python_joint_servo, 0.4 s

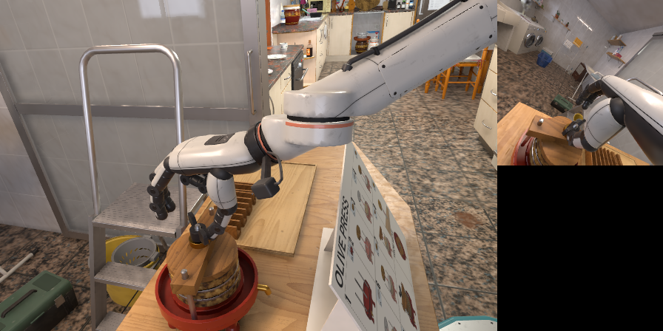R joints -37 38 76 -76 38 74, 783 414 213, 35 1 -94, 94 2 35, 70, tips 21 21 176, 34 112 178, 9 112 178, -14 57 94, -30 55 85. Torso joints 557. Base. Camera 481 781 555, 39 -79 -47, -91 -40 -7
arm.servo_j([-0.649, 0.655, 1.334, -1.331, 0.658, 1.299])
arm.gripper.move(0.070)
arm.move_thumb(0.021, 0.021, 0.176)
arm.move_index(0.034, 0.112, 0.178)
arm.move_middle(0.009, 0.112, 0.178)
arm.move_ring(-0.014, 0.057, 0.094)
arm.move_little(-0.030, 0.055, 0.085)
torso.move(0.557)
base.move(0.000, 0.000, 0.000)

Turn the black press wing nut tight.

arm.servo_j([-0.658, 0.679, 1.295, -1.317, 0.673, 1.279])
arm.gripper.move(0.069)
arm.move_thumb(0.023, 0.022, 0.177)
arm.move_ring(-0.014, 0.057, 0.093)
arm.move_little(-0.030, 0.056, 0.084)
